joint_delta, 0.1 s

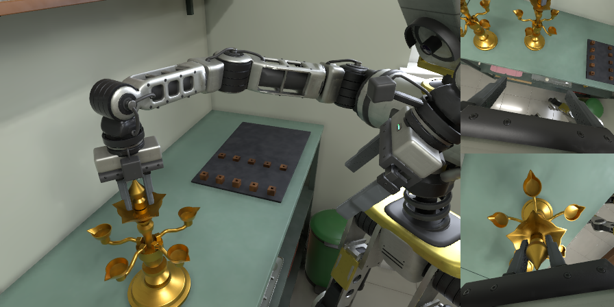R joints 102 24 -99 51 -79 94 121, 589 -212 274, 0 0 -100, -100 8 0, 31. L joints 115 46 -76 137 -81 74 -132, 313 47 379, 38 -44 -82, -76 -65 0, 110. Torso joints 469. Base. Camera 636 304 665, -37 -77 -52, -89 45 -3

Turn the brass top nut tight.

R504501492500506497756469 B500500500
